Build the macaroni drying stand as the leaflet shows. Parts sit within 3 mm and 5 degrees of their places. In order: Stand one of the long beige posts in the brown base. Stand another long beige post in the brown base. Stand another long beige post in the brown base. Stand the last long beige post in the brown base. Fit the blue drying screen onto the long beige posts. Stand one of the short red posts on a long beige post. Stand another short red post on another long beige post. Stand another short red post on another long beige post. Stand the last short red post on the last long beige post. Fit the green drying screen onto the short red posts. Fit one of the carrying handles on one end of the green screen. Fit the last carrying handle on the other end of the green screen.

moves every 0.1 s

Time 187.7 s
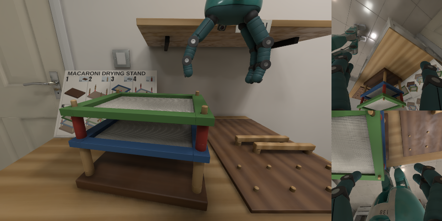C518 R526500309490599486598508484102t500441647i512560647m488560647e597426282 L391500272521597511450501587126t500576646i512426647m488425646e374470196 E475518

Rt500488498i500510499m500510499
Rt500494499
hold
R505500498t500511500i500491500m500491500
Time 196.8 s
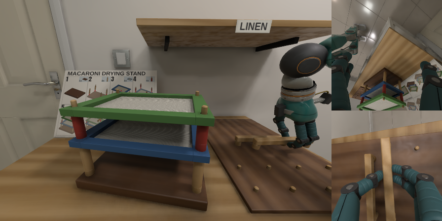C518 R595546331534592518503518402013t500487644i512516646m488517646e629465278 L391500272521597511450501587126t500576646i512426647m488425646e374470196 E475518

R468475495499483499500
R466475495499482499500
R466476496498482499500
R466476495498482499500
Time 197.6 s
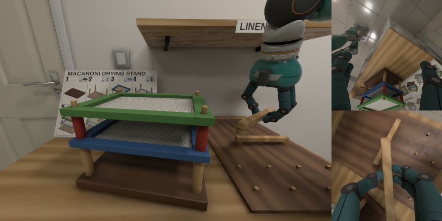C518 R565524327523592531555514418013t500487644i512516646m488517646e623467286 L391500272521597511450501587126t500576646i512426647m488425646e374470196 E475518

R466476495499482499500
R467476495498482499500
R467476495498482500500
R466476495499482500500t500512496m500488496
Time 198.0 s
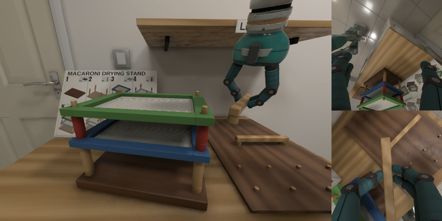C518 R552515325516593533573512433013t500487644i512516646m488517646e616469293 L391500272521597511450501587126t500576646i512426647m488425646e374470196 E475518

R466476495499482499500e476494518
R466476495499482499500e477485515
R466476495499482499500e478481513
R467477494499481500500e477482511
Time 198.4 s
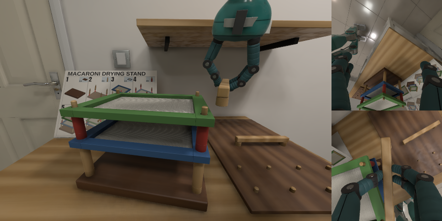C518 R535504323507593536591509459013t500486645i512516646m488517646e605464301 L391500272521597512450500587126t500576646i512426647m488425646e374470196 E475518

R468482495498482500500e478484510
R470485496499484500500e478490510
R476493496499487500500e482497508
R484504497499491500500
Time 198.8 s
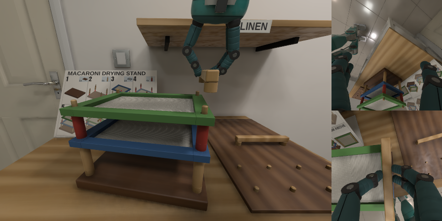C518 R523499321499594534598508480013t500486645i512516646m488517646e597460305 L391500272521597511450501587126t500576646i512426647m488425646e374470196 E475518

R492507499500495500500
hold
hold
R500500500
hold
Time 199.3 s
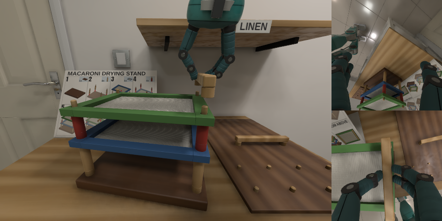C518 R522500321499594534598508483013t500486645i512516646m488517646e595461306 L391500272521597512450501587126t500576646i512426647m488425646e374470196 E475518

R500503500500501500500
R500508501499501500500
R499508502499501500500
R500504501
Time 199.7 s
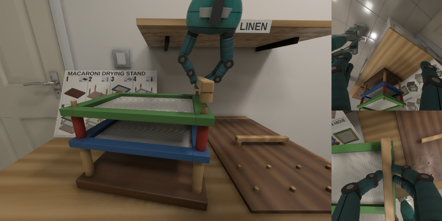C518 R522503322499594534598508481013t500486645i512516646m488517646e595462306 L391500272521597511450501587126t500576646i512426647m488425646e374470196 E475518

R500501500
hold
hold
R500501501
R500503501500500499500
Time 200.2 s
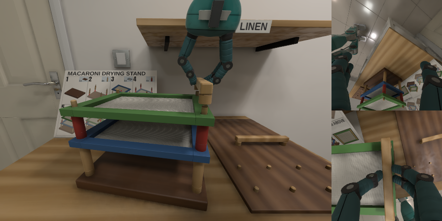C518 R522504322499594534598508481013t500486645i512516646m488517646e595462306 L391500272521597511450501587126t500576646i512426647m488425646e374470196 E475518

R500505501
R500506500500500499500
R500506500
R500505500
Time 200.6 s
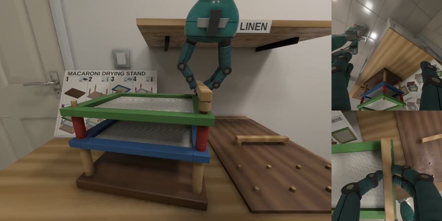C518 R522506322500594534598506481013t500486645i512516646m488517646e595463306 L391500272521597511450501587126t500576646i512426647m488425646e374470196 E475518

R500505500
R500506500
R500505500
hold
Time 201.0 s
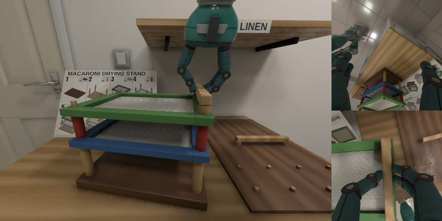C518 R522508322500594534598506481013t500486645i512516646m488517646e595464306 L391500272521597512450500587126t500576646i512426647m488425646e374470196 E475518

hold
Rt500510496i500492497m500491497
Rt500503499i500497499m500497499
Rt500499500i500501500m500501500
Rt500498500i500502500m500502500
Rt500497500i500503500m500503500
Rt500496500i500504500m500504500
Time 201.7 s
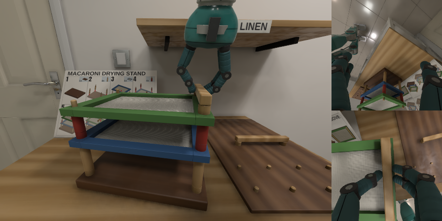C518 R522508322500594534598506481018t500484645i512518646m488519646e595465306 L391500272521597511450501587126t500576646i512426647m488425646e374470196 E475518

Rt500489500i500509500m500509500
Ri500506500m500506500
Rt500493500
hold
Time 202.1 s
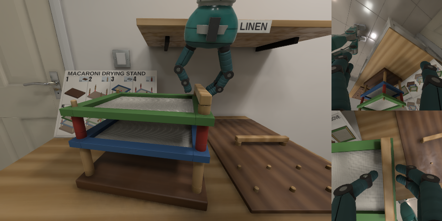C518 R522508322500594534598506481035t500474646i512525646m488526646e595465306 L391500272521597512450501587126t500576646i512426647m488425646e374470196 E475518

R500498500i500501500
R500489500
R502478501
R509472502500505500500e503481496
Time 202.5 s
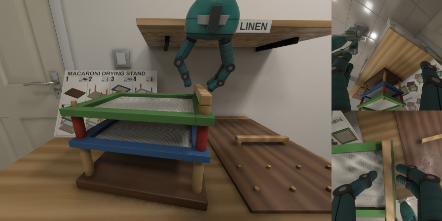C518 R522503322500594534598506481036t500473646i512526646m488526646e595462306 L391500272521597511450501587126t500576646i512426647m488425646e374470196 E475518

R516473503500510499500e508475492
R523486505500514499500e513483490
R528501506499516499500e517494490
R530515506499517499500
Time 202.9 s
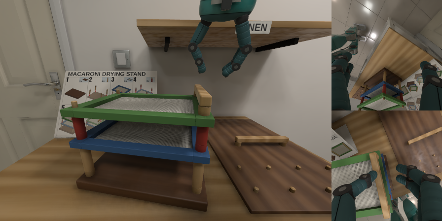C518 R530497323506594533594506465036t500473646i512526646m488526646e600456302 L391500272521597512450500587126t500576646i512426647m488425646e374470196 E475518

R530518506500518499500
R530519505500518499500
R530521505499518499500
R530521506499517500500
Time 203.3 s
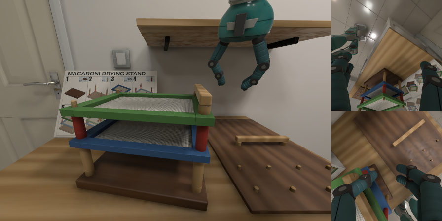C518 R545506326517594528579504439036t500473646i512526646m488526646e608457298 L391500272521597512450500587126t500576646i512426647m488425646e374470196 E475518

R530521507499517500500
R529522506500518499500
R529521506500518499500
R530521506499517499500
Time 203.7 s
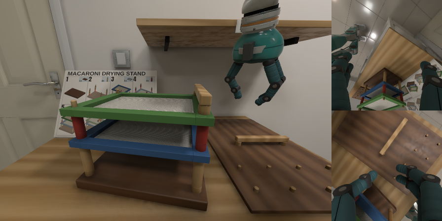C518 R558515328524594522560503420036t500473646i512526646m488526646e615459293 L391500272521597512450501587126t500576646i512426647m488425646e374470196 E475518

R530521506499517499500
R530521506500517499500
R530521506500517499500
R530522506499518499500
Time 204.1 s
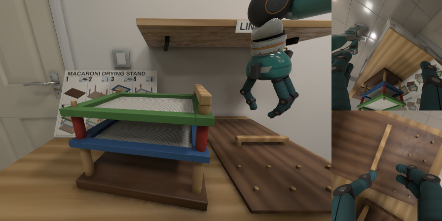C518 R572524330530594514537502407036t500473646i512526646m488526646e619460289 L391500272521597512450501587126t500576646i512426647m488425646e374470196 E475518

R530523508499518499500
R530524511500517499500
R529526514500517499500
R526527518500515499500
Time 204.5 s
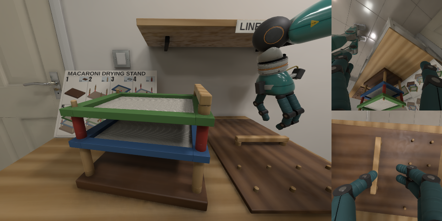C518 R585535335534594504510500401036t500473646i512526646m488526646e621463287 L391500272521597512450501587126t500576646i512426647m488425646e374470196 E475518

R520527521500511500500
R511521520500507500500
R504513515
R501506508
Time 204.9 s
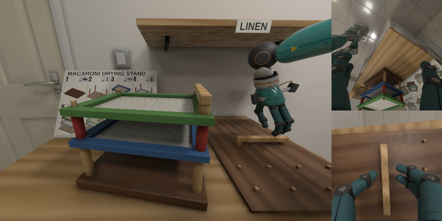C518 R591544343534594499498500400036t500473646i512526646m488526646e619468291 L391500272521597511450501587126t500576646i512426647m488425646e374470196 E475518

R500502503
hold
hold
R500509500
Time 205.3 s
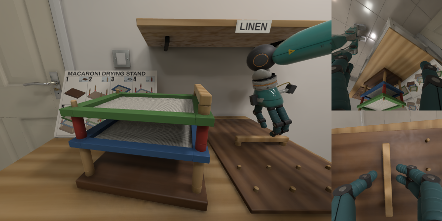C518 R591545344534594500499500400036t500473646i512526646m488526646e618469291 L391500272521597512450501587126t500576646i512426647m488425646e374470196 E475518

R501518500500501500500
R501521499
R500517500
R500510500
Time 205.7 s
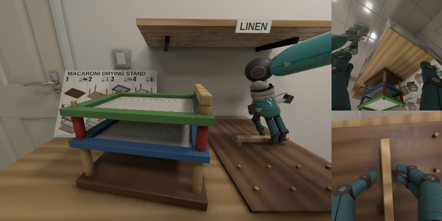C518 R591553344534594499498500400036t500473646i512526646m488526646e617473292 L391500272521597511450501587126t500576646i512426647m488425646e374470196 E475518

hold
hold
Rt500505500i500496500m500496500
Rm500495500
Rt500505500i500496500
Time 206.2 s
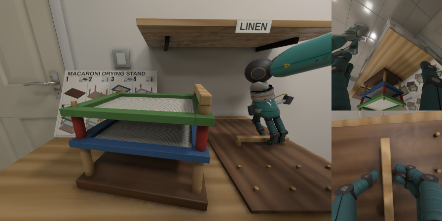C518 R591553344534594499498500400029t500477646i512523646m488522646e617473292 L391500272521597511450501587126t500576646i512426647m488425646e374470196 E475518

Rt500505500i500496500m500495500
Rt500505500i500496500m500495500
Rt500505500i500496500
Rt500505500i500496500m500495500
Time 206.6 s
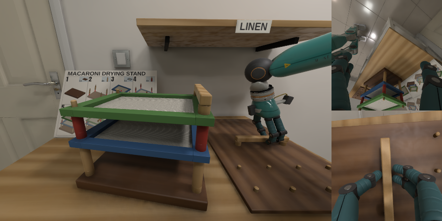C518 R591553344534594499498500400020t500482646i512519646m488518646e617473292 L391500272521597511450501587126t500576646i512426647m488425646e374470196 E475518

Rt500505500i500496500m500495500
Rt500503500i500496500
Rt500500499i500496501m500501500
Rt500505498i500498499m500497499
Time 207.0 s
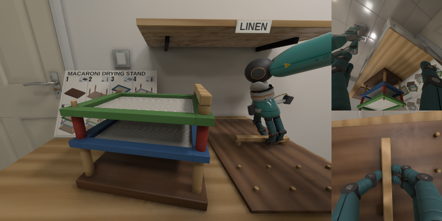C518 R591553344534594499498500400016t500483646i512516647m488516647e617473292 L391500272521597511450501587126t500576646i512426647m488425646e374470196 E475518

Rt500511495i500495497m500493497
Rt500517493i500491495m500488495
Ri500489496m500488495
hold
Rm500488496
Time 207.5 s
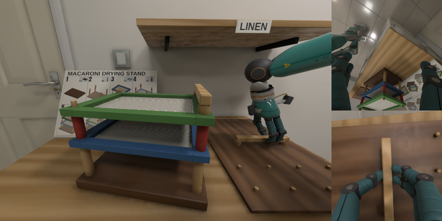C518 R591553344534594499498500400013t500486645i512516646m488515646e617473292 L391500272521597511450501587126t500576646i512426647m488425646e374470196 E475518

R500498499
R500488497500498500500
R499476493500496500500
R496467485500491500500
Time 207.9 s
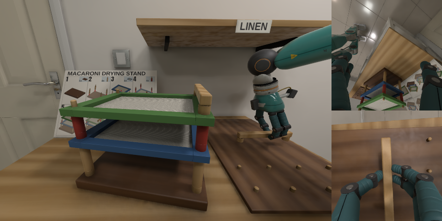C518 R591546341534594501502500400013t500486645i512516646m488516647e619470291 L391500272521597511450501587126t500576646i512426647m488425646e374470196 E475518

R492462479500485500500
R485464481500482500500
R478468486500481500500
R474471490499481500500
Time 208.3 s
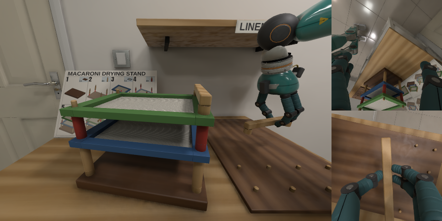C518 R583531334533594511530501405013t500486645i512516646m488516647e623461285 L391500272521597511450501587126t500576646i512426647m488425646e374470196 E475518

R473472492499481500500
R473473493500481500500
R472473494500482500500
R471474494499482500500e492493507
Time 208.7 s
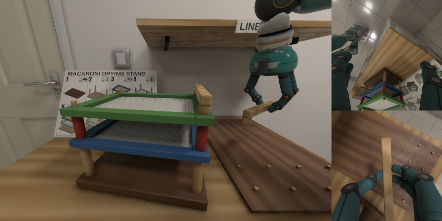C518 R571519331529594519555500417013t500486645i512516646m488516647e621459287 L391500272521597511450501587126t500576646i512426647m488425646e374470196 E475518

R471474494500481500500
R472474493500481500500
R472475493499481500500
R472473494500481500500
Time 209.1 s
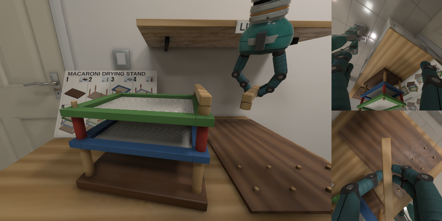C518 R560509329523594526575500434013t500486645i512516646m488516647e617457290 L391501272521597511450501587126t500576646i512426647m488425646e374470196 E475518

R470474494500481500500
R467474494500482500500
R463475494500482500500
R457477495500483500500e469494520
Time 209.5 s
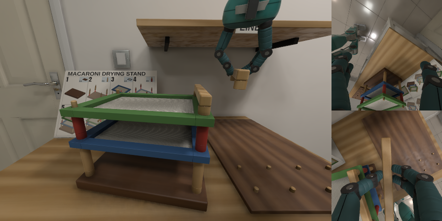C518 R543497326514594532592500461013t500486645i512516646m488516647e609456297 L391500272521597511450501587126t500576646i512426647m488425646e374470196 E475518

R451481496499484500500e463488520
R447486498500487500500e458485519
R446490499500491500500e454483516
R445497501500495500500e451486514
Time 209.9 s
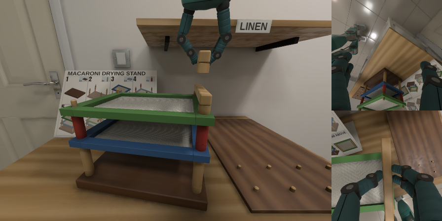C518 R523491326509594533597499476013t500486645i512516646m488516647e590449305 L391500272521597511450501587126t500576646i512426647m488425646e374470196 E475518

R445500502500497501500e449491512
R445503502t500513495i500489496m500487495e449491508
R445503502500499500500e448492504
R445501502
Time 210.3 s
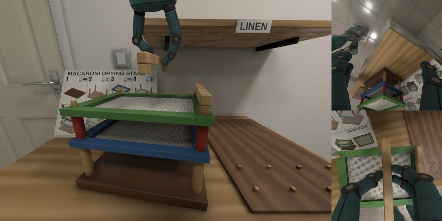C518 R498492327508594533598499479013t500486645i512516646m488515646e567445309 L391500272521597511450500587126t500576646i512426647m488425646e374470196 E475518

R446503502501498501500
R446504503
R447505504500498500500
R450509505
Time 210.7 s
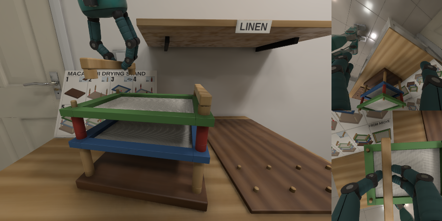C518 R472494329508594533598499481013t500486645i512516646m488515646e543447308 L391500272521597511450501587126t500576646i512426647m488425646e374470196 E475518

R456513505
R471516506501499501500
R486516507
R496510505
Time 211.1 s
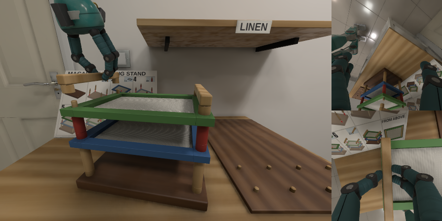C518 R460500332507594534598499482013t500486645i512516646m488515646e530451304 L391500272521597511450501587126t500576646i512426647m488425646e374470196 E475518

hold
hold
hold
R500505502499500502500
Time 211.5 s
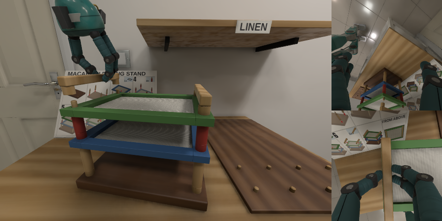C518 R460501332506594534598500482013t500486645i512516646m488515646e530451304 L391500272521597512450501587126t500576646i512426647m488425646e374470196 E475518

R501509504497500503500
R501506504
hold
R500500499
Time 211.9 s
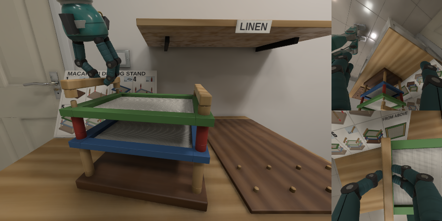C518 R461503334504595532598502482013t500486645i512516646m488515646e531453305 L391500272521597511450501587126t500576646i512426647m488425646e374470195 E475518

hold
hold
R500500501
R500502501
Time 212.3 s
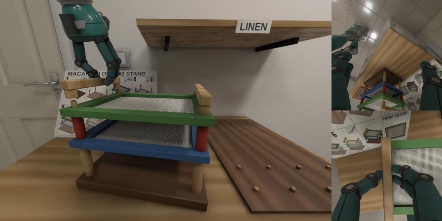C518 R461503334504595532598502482013t500486645i512516646m488515646e532453305 L391500272521597511450501587126t500576646i512426647m488425646e374470196 E475518

R500505501
R500506501500499499500
R500505501
R500505500
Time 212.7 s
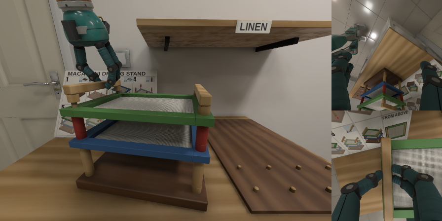C518 R461505334505595532599501483013t500485645i512516646m488515646e531454306 L391500272521597511450501587126t500576646i512426647m488425646e374470196 E475518

R500506500
R500506500
R500505500
R500504500
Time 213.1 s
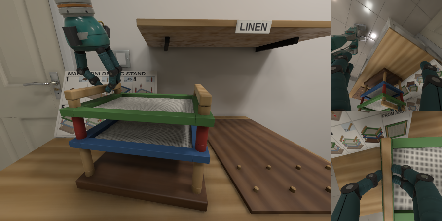C518 R461508334504595532599501483013t500485645i512515646m488515646e531455306 L391500272521597511450501587126t500576646i512426647m488425646e374470196 E475518

hold
hold
R500500500
hold
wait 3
